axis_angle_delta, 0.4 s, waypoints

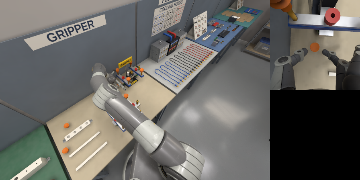R 636 472 915, 30 -23 -93, -60 -80 0, 48, tips 0 -37 176, 30 125 157, 0 35 178, -30 124 158. Base. Camera 13 169 1725, 59 10 -80, 17 -99 0

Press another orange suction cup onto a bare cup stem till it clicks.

position: 1.1 -0.9 -3.5; gripper: 4.8; thumb: 0.0 -0.1 0.0; index: 0.0 0.0 0.0; middle: 0.0 0.0 -0.1; ring: 0.0 0.1 -0.1
